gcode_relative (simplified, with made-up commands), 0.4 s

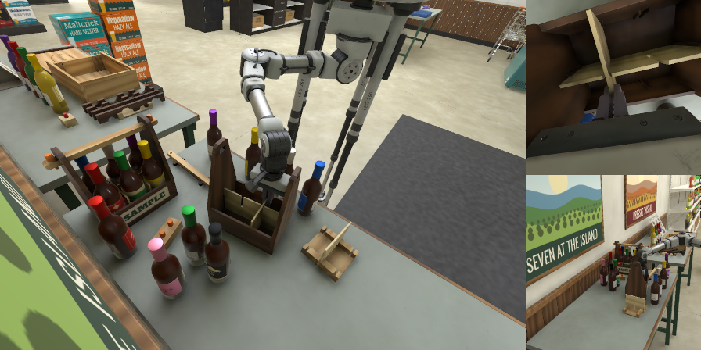R 756 -144 94, -1 0 -100, -20 -98 0, 4. Base. Camera 1233 -78 667, -71 -13 -69, -26 96 9

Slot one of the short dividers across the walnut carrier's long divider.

G91 G1 X0.4 Y-0.2 Z-0.1 A0.0 B0.0 C0.0 S30.1
